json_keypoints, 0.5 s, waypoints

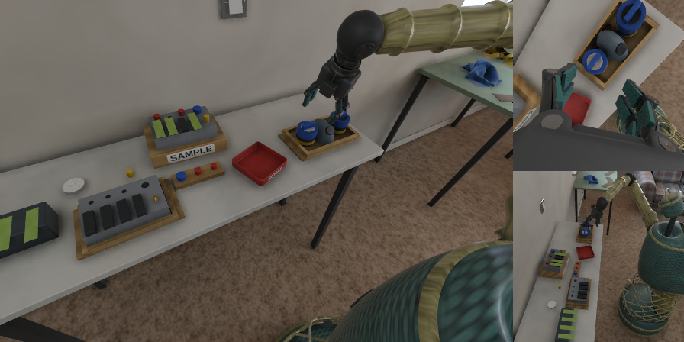R 617 -191 191, 32 -16 -93, -89 -39 -24, 78. Base. Camera 189 288 568, 58 -37 -73, -49 -87 5
{"arm": {"points": [578.5, -172.3, 303.2, 660.6, -172.1, 203.0, 573.7, -209.7, 179.2]}, "base": [0.0, 0.0, 0.000]}

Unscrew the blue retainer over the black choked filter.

{"arm": {"points": [671.2, -365.0, 259.6, 720.8, -364.7, 140.0, 623.2, -365.3, 139.3]}}
